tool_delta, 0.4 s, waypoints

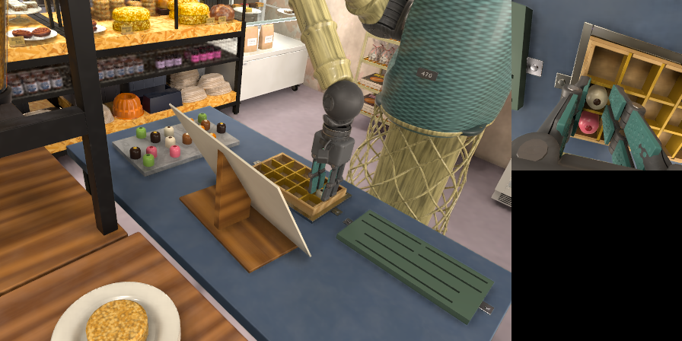R 221 541 785, 0 100 0, -70 1 71, 28. Camera 586, 5 54 84, 100 -10 0

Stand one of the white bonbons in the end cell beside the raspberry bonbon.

R500507478501501500500
